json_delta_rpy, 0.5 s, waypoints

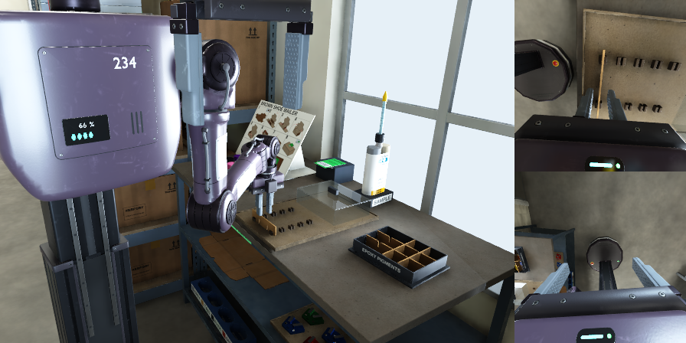R 443 27 540, 0 0 -100, 0 -100 0, 110. L -91 531 69, 0 0 -100, 17 99 0, 24. Base. Camera 730 -206 608, -71 61 -35, 65 76 1

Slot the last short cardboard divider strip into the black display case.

{"right": {"position": {"x": -0.3, "y": 0.0, "z": 0.1}, "rotation": {"roll": 0.1, "pitch": -0.1, "yaw": 0.0}}, "left": {"position": {"x": -1.3, "y": 0.7, "z": -32.9}, "rotation": {"roll": -0.1, "pitch": 0.0, "yaw": 0.0}, "grip": 0.00}, "base": {"forward": -0.2, "left": 0.2, "turn_left": 0.0}}
